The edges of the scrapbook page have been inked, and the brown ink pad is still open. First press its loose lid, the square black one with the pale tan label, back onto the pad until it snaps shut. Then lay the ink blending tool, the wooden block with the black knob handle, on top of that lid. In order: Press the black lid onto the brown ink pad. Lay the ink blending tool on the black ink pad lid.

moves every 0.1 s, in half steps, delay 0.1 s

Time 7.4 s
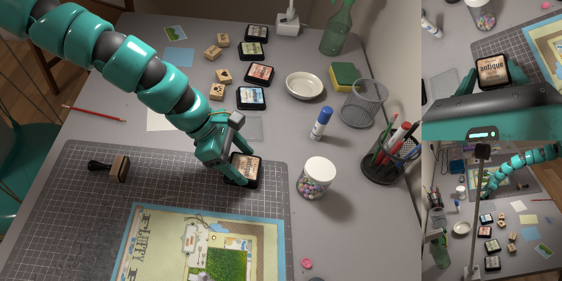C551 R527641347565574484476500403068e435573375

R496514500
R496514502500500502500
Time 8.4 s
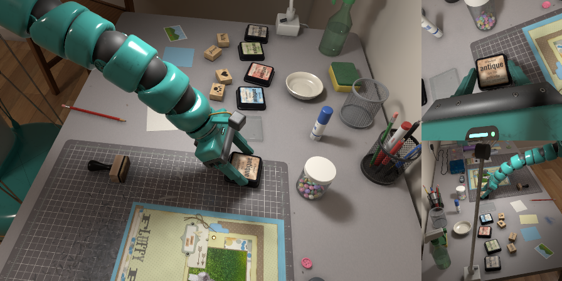C551 R527640347565574484476500403068e436572375

hold
hold
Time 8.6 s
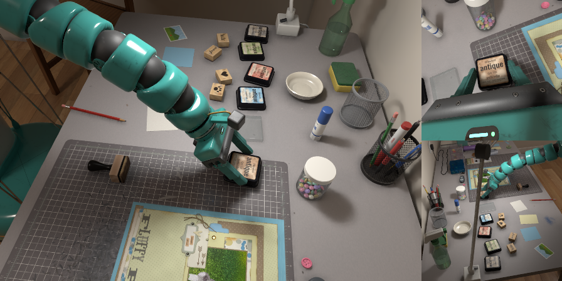C551 R527640347565574484476500403068e435573375

R500504502
R498510502
R496508502
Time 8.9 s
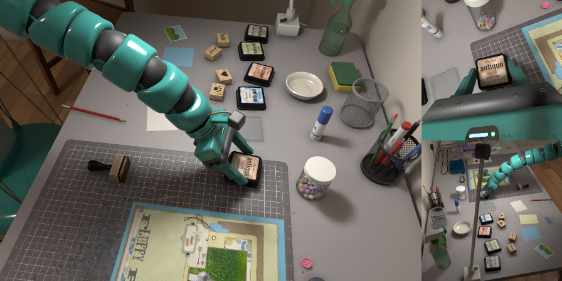C551 R527641347565574484476500403068e436572375

R496502500
hold
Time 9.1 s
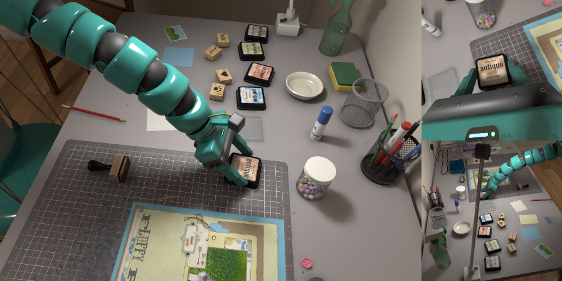C551 R527642347565574484476500403068e436572375

hold
R498498502
hold
R496498502
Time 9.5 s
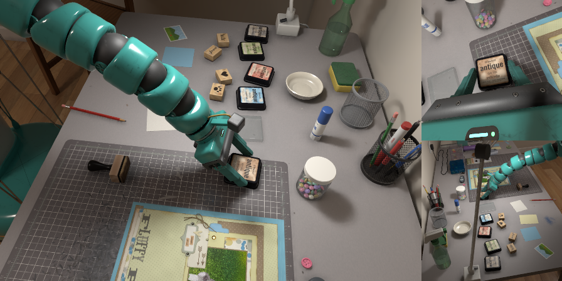C551 R527642347565574484476500403068e436572375

hold
hold
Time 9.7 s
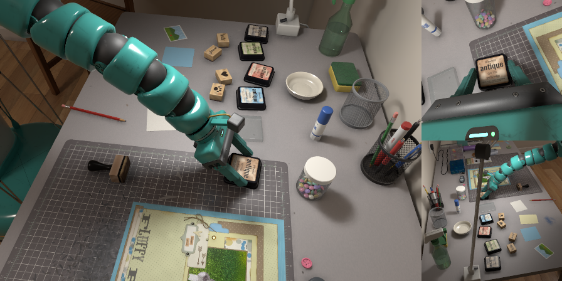C551 R527642347565574484476500403068e436573375

hold
R498498502500500500516
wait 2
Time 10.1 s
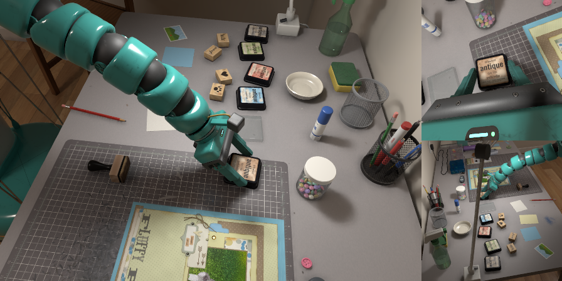C551 R527642347565574484476500403068e436573375

hold
hold
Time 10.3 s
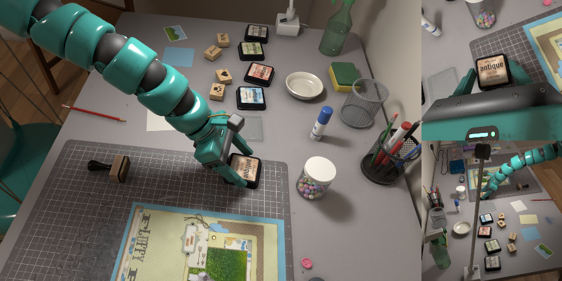C551 R527642347565574484476500403084e436573375

hold
R488492503e492502504
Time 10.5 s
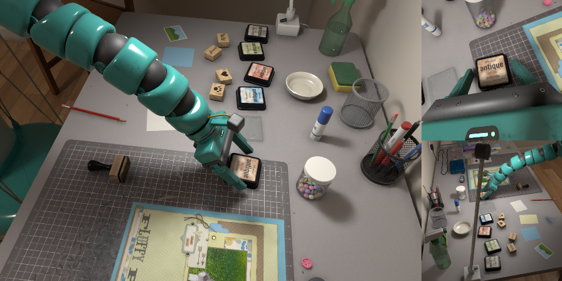C551 R527642347565574484476500403084e436573375

R474480505e468516507
R466468508
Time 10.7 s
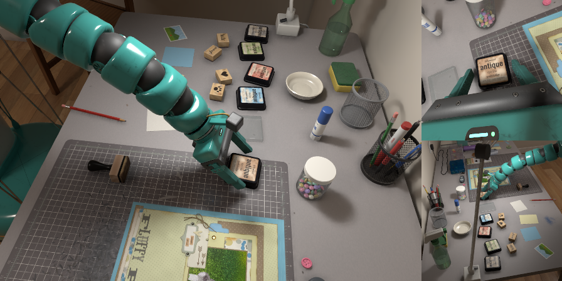C551 R525642347565574484476500403084e435573376

R460468506
R450478502500498498500
